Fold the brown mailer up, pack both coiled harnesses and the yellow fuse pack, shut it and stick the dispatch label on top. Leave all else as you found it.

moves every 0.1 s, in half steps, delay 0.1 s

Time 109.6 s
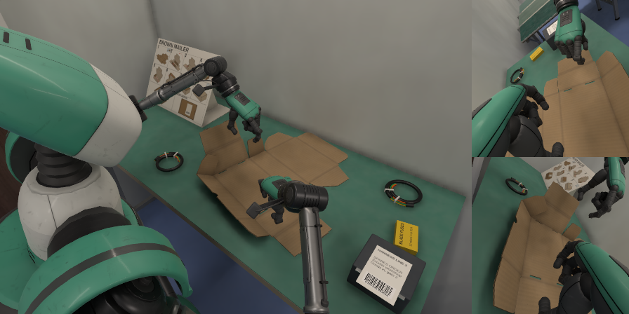C539 R510649375494598518469481593030t516515610i516577607m506544574r490540566l479539560e513633266 L497628426499600500418499558041t515491617i515412621m507456574r490459566l479461559e404616447

L500500500t501515501i500491500
Lt500508499i500492498
Lt499504499
hold
hold
R502500500
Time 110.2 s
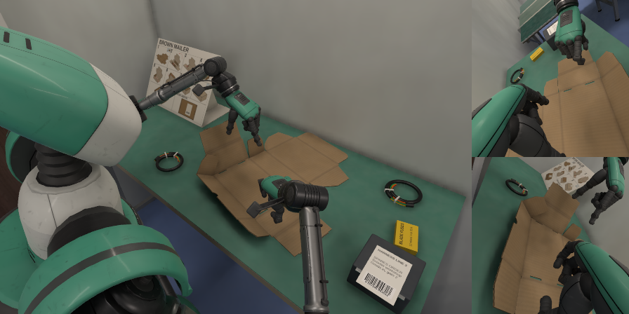C539 R510649376493598518469481593029t516516607i516577607m506544574r490540567l479539560e513633266 L497628427500600500419500558068t515511623i515400625m507456574r490459566l479461559e404616447

R504500498 L502500498 B500501500
R507500495 L507500495 B499503500
R509500493 L511500493 B498505500
R511498491 L511498493 B497507500
R513498489 L513498489 B496509501
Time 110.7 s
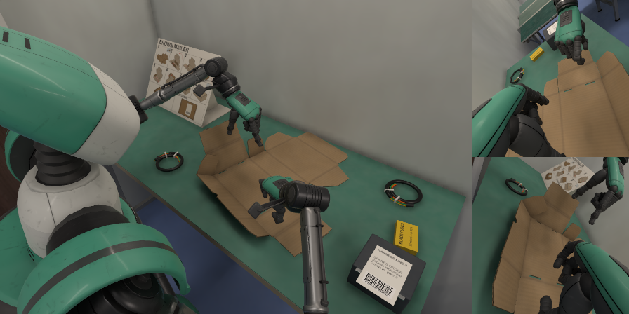C539 R511649376494598518469481593029t516516607i516577607m506544574r490540567l479539560e512633266 L498628426499600500419500558068t515512623i515400625m507456574r490459566l479461559e405616448

R518500486 L518498486 B496511501
R522500484 L522500484 B495512500
R524500485 L524500485 B495513500
R524500483 L526500483 B494514500
R524498481 L526498483 B494515501
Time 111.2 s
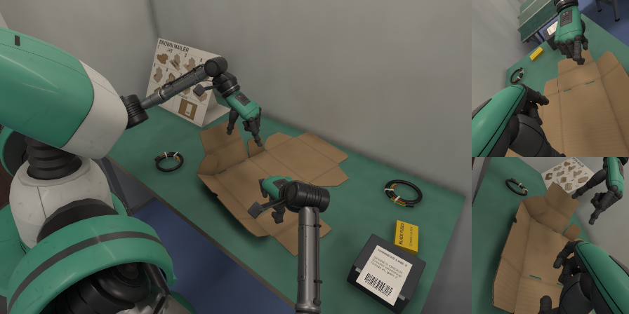C539 R511650376493598518469481593029t516516607i516577607m506544574r490540567l479539560e507632267 L497628426499600499418500558068t515512623i515400625m507456574r490459566l479461559e405616450

R526498481 L526500483 B494515501
R526498481 L526498481 B494515501
R528500481 L526500481 B494515500
R526500483 L526500481 B494514500
R522498484 L524498483 B494513500
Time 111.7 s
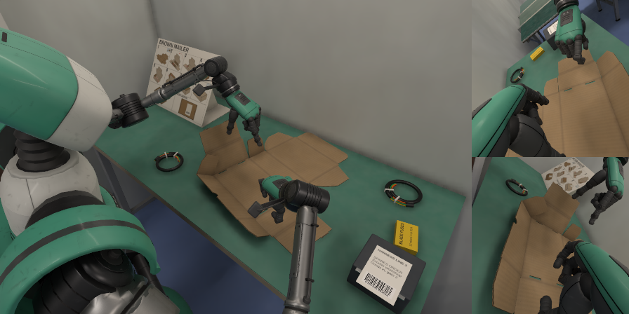C539 R511649376493598518469481593029t516516607i516577607m506544574r490540567l479539560e500630269 L497628427499600499418500558068t515512623i515400625m507456574r490459566l479461559e405616452

R520500484 L522498484 B495512500
R520500486 L518498486 B496511500
R518500488 L517500490 B496510501
R513500489 L515500492 B497508501
R509498493 L509500493 B498506500
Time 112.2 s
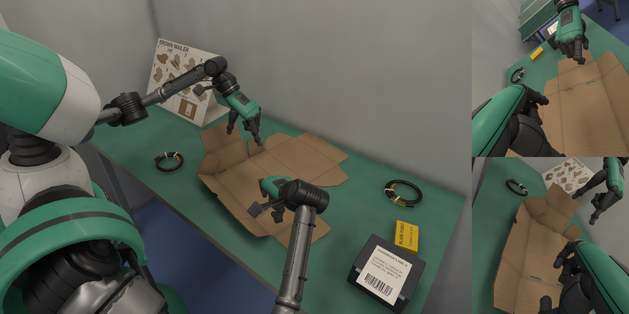C539 R510650376493598518468481593029t516516607i516577607m506544574r490540567l479539560e494629271 L497628427499600500418500558068t515512623i515400625m507456574r490459566l479461559e404616453

R507498495 L505500495 B498504500
L502500496
R500500498 L500498498
hold
hold
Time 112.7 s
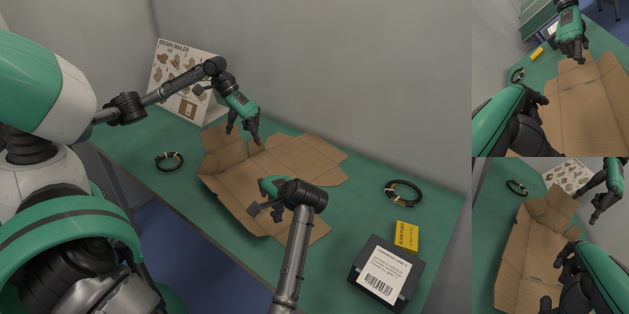C539 R510649376493598518468481593029t516516607i516577607m506544574r490540567l479539560e492629272 L497628427500600500418500558068t515512623i515400625m507456574r490459566l479461559e404615454

hold
hold
R491510487507500495500 L502538496500498500500
R483522476515498492500 L505576493500496500500
R479528469519498490500 L503594490500496500500
R479528469519498490500 L503592490502496498500
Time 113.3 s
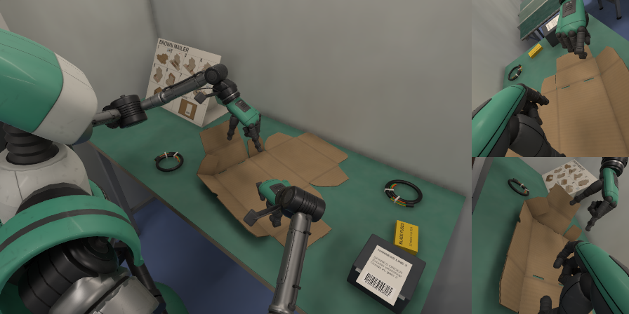C539 R509652373496597523467477592029t516516607i516577607m506544574r490540567l479539560e489628266 L498636426499600499417500556069t515512623i515400625m507456574r490459566l479461559e403619453

R479528471517500490500 L503594494
R479528473517500490500 L500592498
R482532480515498492500 L498584500
R486536486511498495500 L498574500
R488534497 L500556500
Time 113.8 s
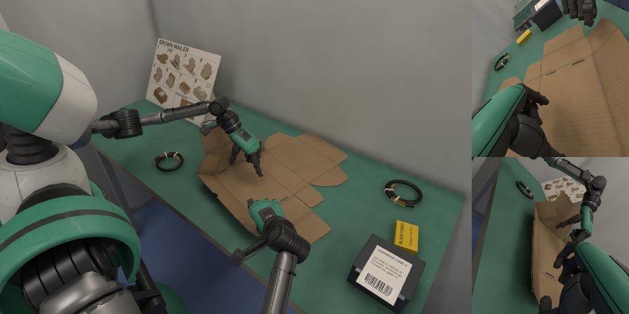C539 R504659367505592538464466587029t516516607i516577607m506544574r490540567l479539560e480624252 L498660425500600500416499555069t515512623i515400625m507456574r490459566l479461559e398629451

R491528507 L500540498
R488516519 L498526500i500495498
R487504529500500500500 Li500494498
R496488532 L500524502t501498501i501493498
R510476531 Li501492498
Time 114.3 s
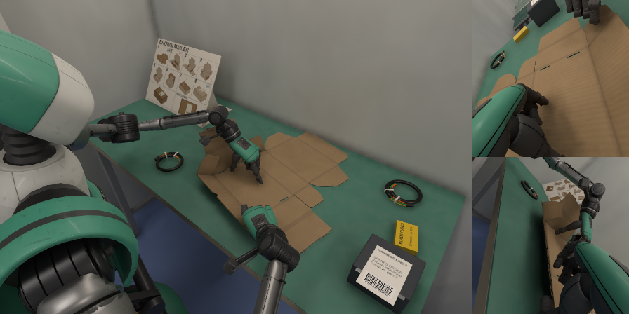C539 R500665369505591540464464586029t516516607i516577607m506544574r490540567l479539560e479628253 L498666425502600500416502555070t514513623i514400625m507456574r490459566l479461559e397632450

R519470528 Lt501497501i501492497
R521468531 Li501493498
R518472534498500498500
R515476540494500497500 Lt501496501i502493497
R511480544488500499500
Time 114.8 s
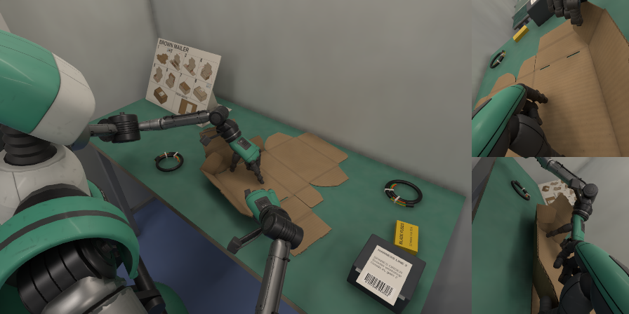C539 R503658377506591540463465586030t516516607i516577607m506544574r490540567l479539560e483632261 L498666425501600500416501555072t515513623i515395624m507456574r490459566l479461559e397632450

R505486547484498502500 Li502497499
R498492548483498504500 Lt501495502
R494496550483498506500 Lt501494502i501500500
R488500547483496508500 Li501501501
R485504545485496508500
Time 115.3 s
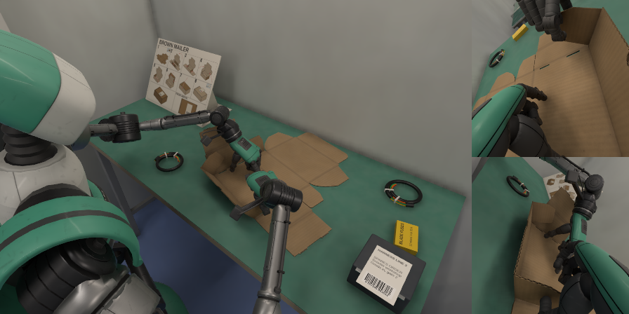C539 R503655389503596527463476589030t516516607i516577607m506544574r490540567l479539560e491635278 L498666425500600501416500555074t515513623i516391622m507456574r490459566l479461559e397632450

R483510542489498509500 Lt502494502i501502501
R479516538493498511500 Lt501493502i500503501
R476520531495498509500 Li500503501
R473522527497500506500 Li500504501
R471522521500500504500 Lt501492502i500505501
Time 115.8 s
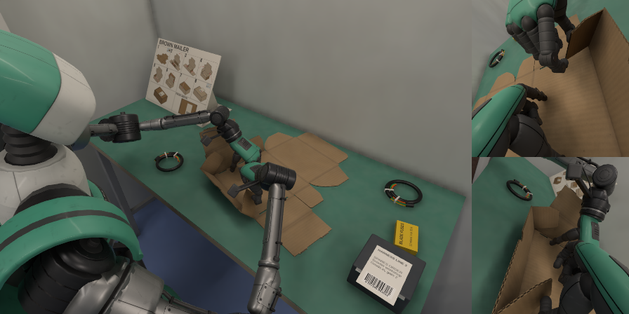C539 R498657398495598518462481590030t516516607i516577607m506544574r490540567l479539560e493637291 L498666425500600501416500555074t515513623i516392623m507456574r490459566l479461559e397632450

R474516515 Li501506502
R494486503 Li501507502
R513456493 Lt502491502i501510503
R527438489 Li501512504
R533436490 Lt502490502i501514504
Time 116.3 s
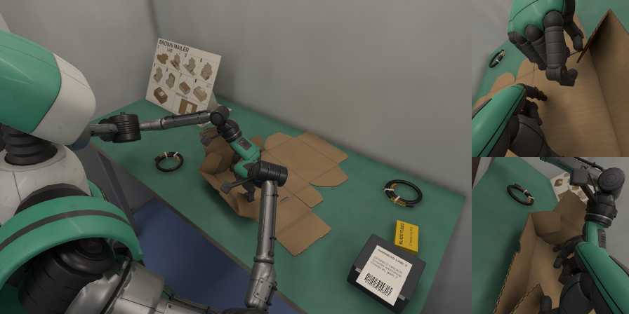C539 R493656400493598518462481590029t516516607i516577607m506544574r490540567l479539560e493638293 L498666425501600501416500555074t515513622i515392622m507456574r490459566l479461559e398632450

R550438486504498502500 Lt501491502i500516505
R573444482506496503500 Lt501493501i501517504
R593460481506496503500 Lt501494501
R605476484506496503500 Li501516504
R610494487506498503500
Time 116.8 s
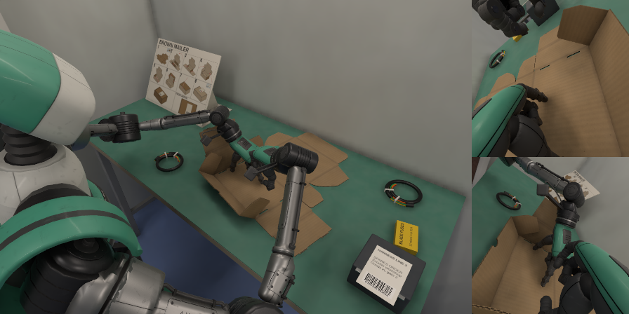C539 R509641396491597521460477589029t516516607i516577607m506544574r490540567l479539560e498631294 L499666425501600501416501555072t515512622i515395624m507456574r490459566l479461559e397632450

R612508491504500502500
R608520493502500502500 Lt500494501
R601528496
R582544502496502498500
R564560507493506495500
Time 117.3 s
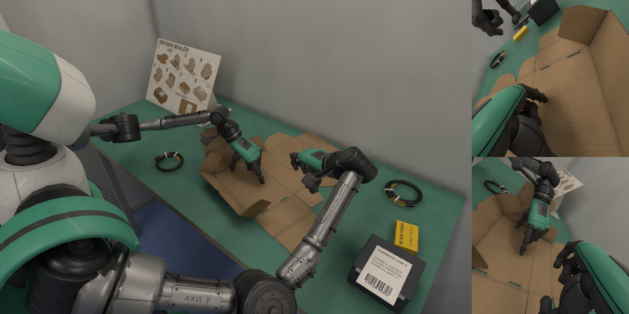C539 R536643394488596524459473587029t516516607i516577607m506544574r490540567l479539560e501625304 L499666425501600500416501555072t515513622i515395624m507456574r490459566l479461559e397632450

R551572512489506493500 Lt500493502
R543568513489504493500 Li500514503
R527544509
R511518505
R502504502498502498500 Lt501493501i501513503
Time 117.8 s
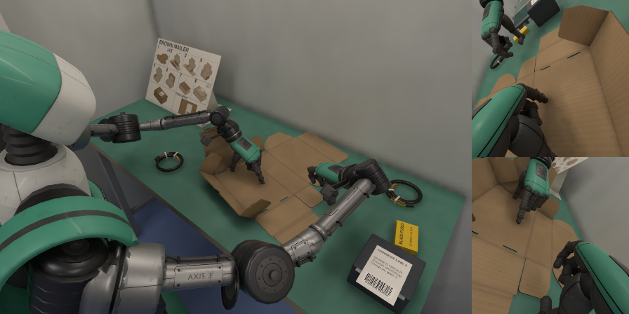C539 R548658396492598518461480590029t516516607i516577607m506544574r490540567l479539560e501621315 L499666424502600500416501555073t515514622i515396624m507456574r490459566l479461559e397632449

Lt500493501
hold
hold
hold
R504504502
R505504505
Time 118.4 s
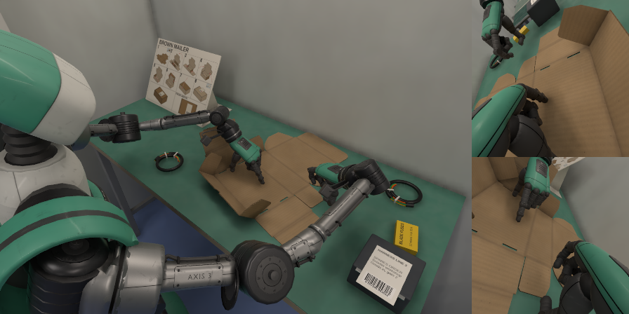C539 R549658396493598517462481590029t516516607i516577607m506544574r490540567l479539560e501621315 L499666425501600500416501555072t515513622i515396624m507456574r490459566l479461559e397632450

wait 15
Li502514503
hold
hold
hold
R499526506495510491500e499518476
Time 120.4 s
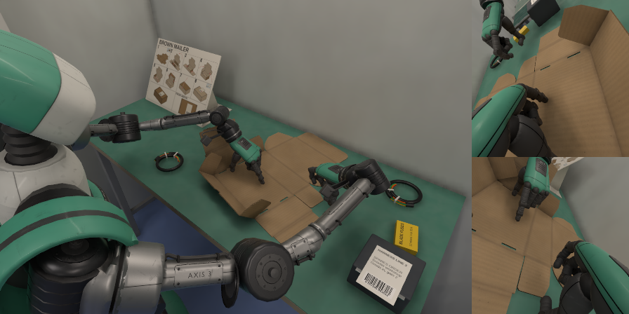C539 R549659396493598517462481590029t516516607i516577607m506544574r490540567l479539560e501621316 L499666425501600500416501555072t515513622i515396624m507456574r490459566l479461559e397632450

R495550511492518483500e493534461 Le496500502
R493560511492514483500
R495550511497508490500
R495542511
R492530513
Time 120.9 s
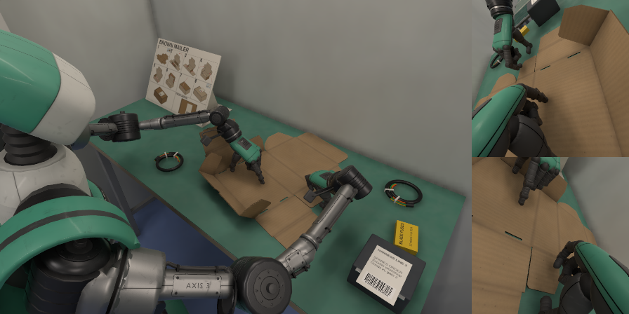C539 R548669398505599513469489595029t516516607i516577607m506544574r490540567l479539560e499627310 L499666425501600500416501555072t515513622i516396624m507456574r490459566l479461559e397631450

R492520515
R490520517 Li501514503
R490520517
R490520515t503499500
R490520517t503500500
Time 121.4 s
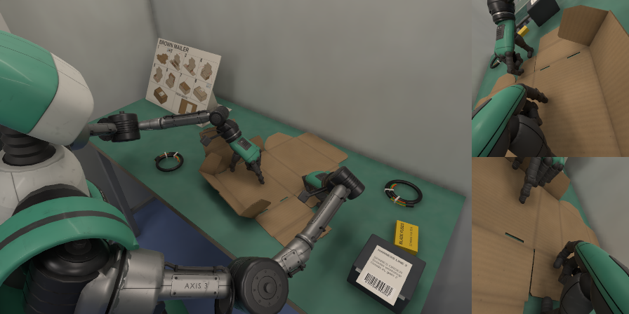C539 R547670400506599512470490595030t514515607i516577607m506544574r490540567l479539560e499628311 L499666424502600500416501555072t514513622i515396624m507456574r490459566l479461559e397631450

R490520519t504501500 L498524504500500504500
R492518515509498505500t505502500 L498524504
R493514509519498510500 Lt501495502
R495510507525498513500 Li503511503
R495508507525496513500t506503499
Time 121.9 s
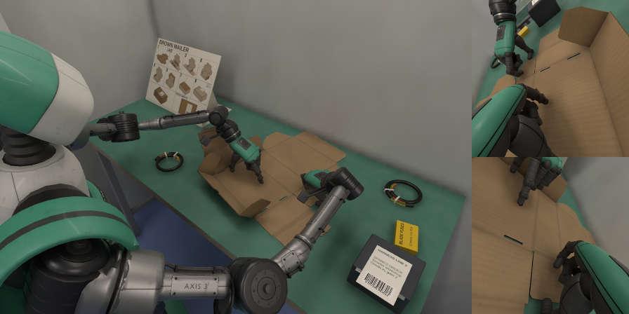C539 R546670402504598518470484594031t513514607i516577607m506544574r490540567l479539560e498629311 L498666424502600500416502554070t515513622i514399625m507456574r490459566l479461559e397631450

R495508507523496511500t507503499
R493506507521496511500 Lt500494501
R493502507521496513500
R493498507519496512500 Li502509502
R493496507519496510500t506503499
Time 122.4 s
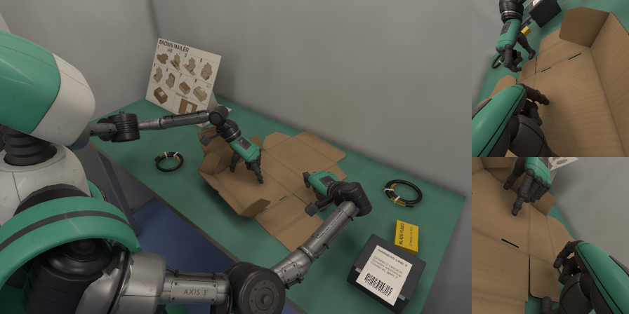C539 R546668402495593536469465588030t515515607i516577607m506544574r490540567l479539560e497632310 L499666425502600499416502554069t516512622i516400625m507456574r490459566l479461559e397631450

R493494507517494510500 Lt499495501
R491490507511494509500t506503499 Lt498495501
R491488509505494509500
R493492509
hold
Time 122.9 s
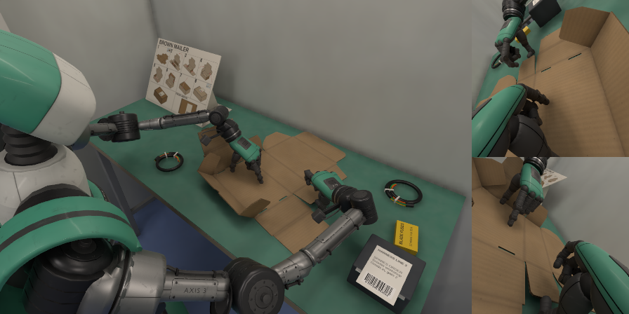C539 R545665401487589545468454583029t516516607i516577607m506544574r490540567l479539560e497631312 L499666425502600499416502554069t516512622i516401625m507456574r490459566l479461559e397631450

Rt505502499 Lt498495501
hold
Li501509502
Lt497495501
hold
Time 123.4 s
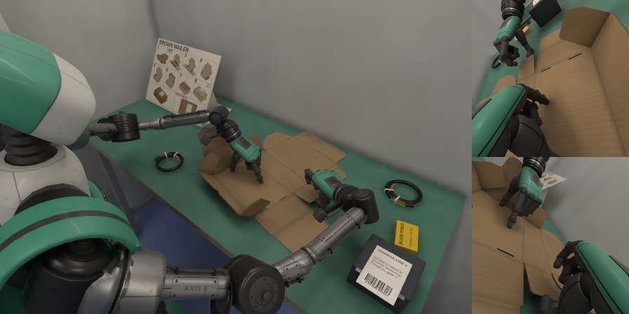C539 R545664401486588545468453582029t517517607i516577607m506544574r490540567l479539560e497631312 L499666425502600499416502554068t516512623i516401626m507456574r490459566l479461559e397631450

Rt504501499
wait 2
R493502509500498502500t504500499
R493494511500494502500
R490482515498492504500
R488474519496492504500
R485472522494494501500t503500499
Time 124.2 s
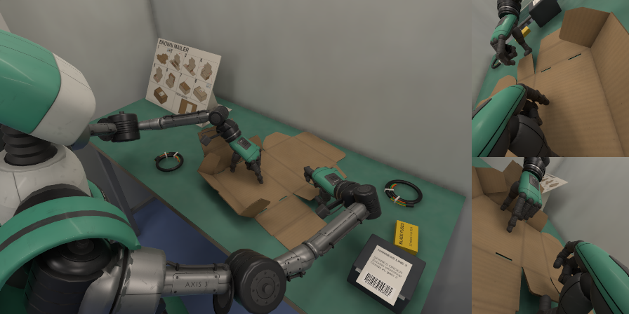C539 R545661402483589543465454582029t517517607i516577607m506544574r490540567l479539560e498628314 L499666425502600499416502554068t515512623i515401626m507456574r490459566l479461559e397631450

R483472528490498499500
R478474534486500496500
R475480537483500494500t502499500
R475484539481500492500t500498500
R477486540481500492500t499498500e506478519
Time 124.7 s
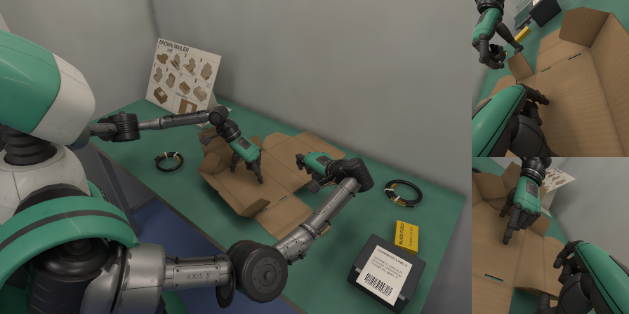C539 R540654409486594532462466586029t519517607i516577607m506544574r490540567l479539560e499625317 L499666425502600499416502554068t515512623i515400625m507456574r490459566l479461559e397631450

R477490540481500492500t498499500
R477498540485500494500
R477504540488500497500t498500499 Li502508502
R477512538492500497500t498500499
R480518536
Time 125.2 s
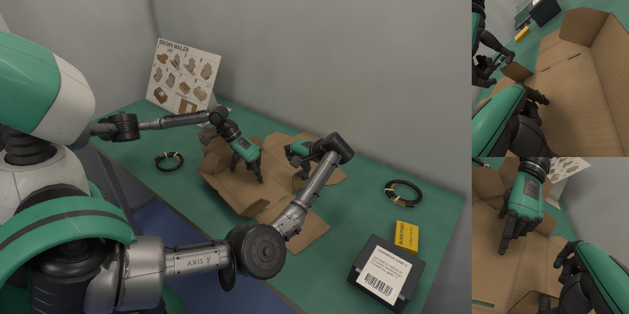C539 R533653418492598518460480590030t517516607i516577607m506544574r490540567l479539560e499621324 L499666425502600499416502554068t515512623i515400625m507456574r490459566l479461559e397631450

R480524532t498500499
R482528530 Lt497495501
R485532526t499499500
R487536525 Lt497495500
R492540519
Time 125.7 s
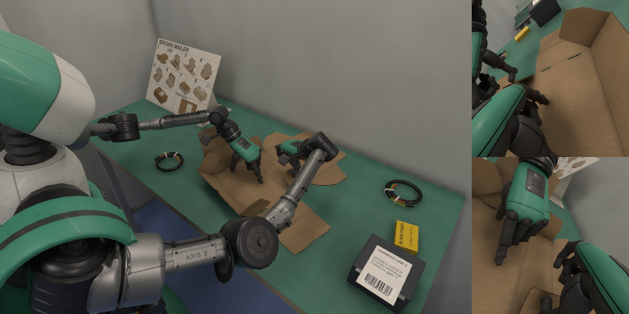C539 R527659425493598517460481590029t515516607i516577607m506544574r490540567l479539560e496622329 L499666425502600499416502554068t515512623i515400626m507456574r490459566l479461559e397631450

R494536515 Li502507501
R500500504 Lt497494501
R507460495t501500499
R512434481
R514428467 Li502509502
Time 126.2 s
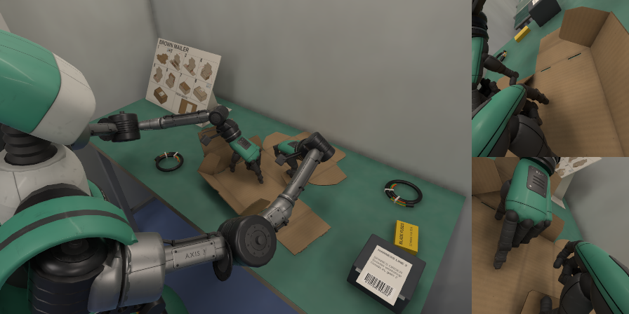C539 R526660427493598517460481590030t515516607i516577607m506544574r490540567l479539560e495623330 L499666425502600500416502554069t515512622i515400625m507456574r490459566l479461559e397631450

R518428450t500499500e524486452 Li502510502
R520436432500502502500t500499500e526490437
R520462412
R520490400500504502500 Li502510503
R518508395498504502500
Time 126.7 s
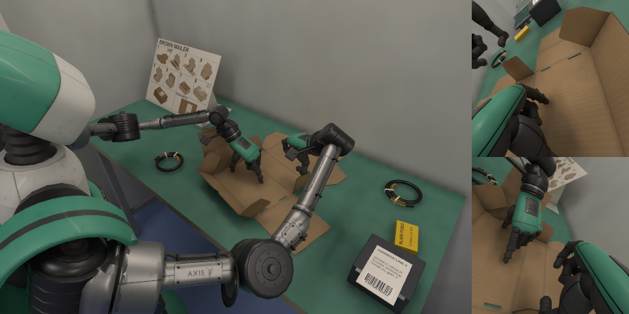C539 R531643411493598518461481590030t516516607i516577607m506544574r490540567l479539560e501621316 L499666425502600500416502554069t515511622i515400625m507456574r490459566l479461559e397631450

R517514393498504502500 Lt497495501
R519518393500506502500 Li502510502
R519518393500506502500
R518522395500504502500 Li502509502
R518530401498504502500e482500417
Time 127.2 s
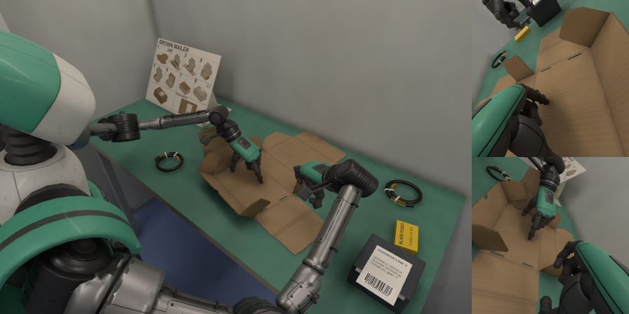C539 R536646380495598519466481592030t516516607i516577607m506544574r490540567l479539560e500626291 L499666425502600499416502554068t515512623i515400625m507456574r490459566l479461559e397631450

R515558421e479504435
R514578447
R509560475500500502500
hold
R504504500
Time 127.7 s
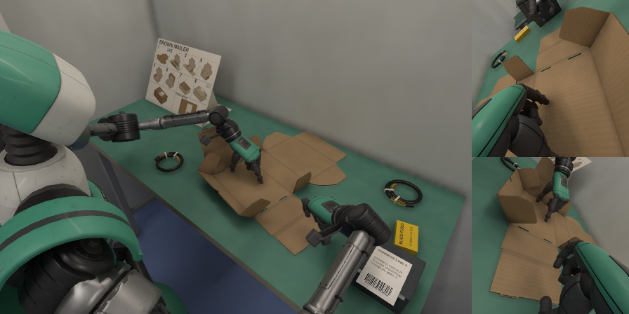C539 R538659365494598518468481593030t516516607i516577607m506544574r490540567l479539560e495628277 L499666425502600500416502554068t515511623i515400625m507456574r490459566l479461559e397631450

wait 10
Li502509502
hold
hold
hold
hold
hold
hold
R505526505493510491500
R507548507490518483500
R505558509492514485500
